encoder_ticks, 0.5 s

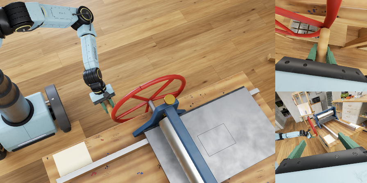R joints 39 34 -14 136 -98 70 0, 377 -75 1150, 35 90 -28, 93 -37 -2, 110. L joints -25 54 4 113 -153 53 22, 374 473 753, 57 16 -81, 0 -98 -19, 27. Torso joints 265. Camera 898 269 2082, -37 25 -89, 44 90 7
2489,2440,1890,3590,933,2850,2053,110,1768,2661,2090,3332,310,2651,2297,27,265

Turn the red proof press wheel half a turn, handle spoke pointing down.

2489,2439,1889,3587,933,2849,2051,110,1853,2627,1982,3041,368,2427,2167,0,264
